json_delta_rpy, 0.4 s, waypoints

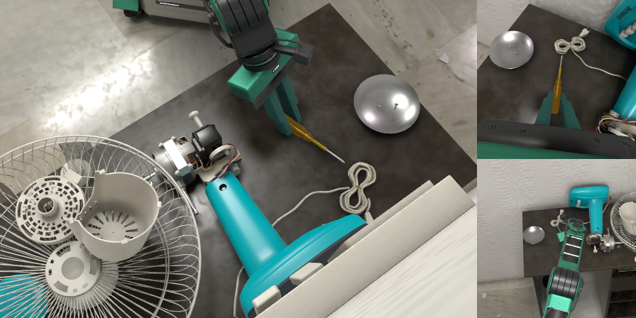R 998 388 21, 19 36 -91, 88 -47 0, 18. Camera 1404 372 901, -34 -6 -94, -17 98 0

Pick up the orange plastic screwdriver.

{"arm": {"position": {"x": -29.1, "y": -59.4, "z": 15.0}, "rotation": {"roll": -0.1, "pitch": 0.5, "yaw": -6.0}, "grip": 0.00}}
